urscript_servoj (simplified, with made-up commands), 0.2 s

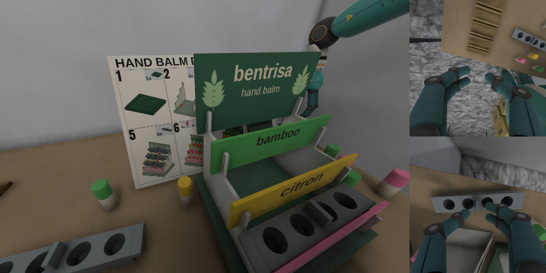R joints 68 89 -84 78 -75 63 -3, 426 -560 89, 0 1 -100, -100 -6 0, 27, tips 0 -23 146, 12 22 147, -12 22 147. L joints 101 118 -74 129 -64 96 -54, 270 399 342, 0 1 -100, 3 -100 -1, 26, tips 0 22 145, 12 -21 146, -12 -21 147. Torso joints 479. Base. Head -30 33. Camera 185 -44 293, 73 -42 -55, -50 -87 0
right: servoj([1.1816, 1.5550, -1.4630, 1.3561, -1.3140, 1.1079, -0.0486])
right: rq_move(200)
right: set_thumb([0.000, -0.023, 0.146])
right: set_index([0.012, 0.022, 0.147])
right: set_middle([-0.012, 0.022, 0.147])
left: servoj([1.7679, 2.0676, -1.2878, 2.2554, -1.1225, 1.6697, -0.9373])
left: rq_move(202)
left: set_thumb([0.000, 0.022, 0.145])
left: set_index([0.012, -0.021, 0.146])
left: set_middle([-0.012, -0.021, 0.147])
set_torso([0.479])
set_base([0.000, 0.000, 0.0000])
set_head([-0.5220, 0.5802])

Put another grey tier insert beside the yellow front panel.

right: servoj([1.1960, 1.5430, -1.5098, 1.3470, -1.3007, 1.0695, -0.0630])
right: rq_move(221)
right: set_thumb([0.000, -0.018, 0.146])
right: set_index([0.012, 0.016, 0.147])
right: set_middle([-0.012, 0.016, 0.147])
left: servoj([1.7739, 2.0730, -1.2818, 2.2567, -1.1186, 1.6740, -0.9375])
left: set_middle([-0.012, -0.022, 0.146])
set_torso([0.478])
set_base([0.000, 0.000, -0.0002])
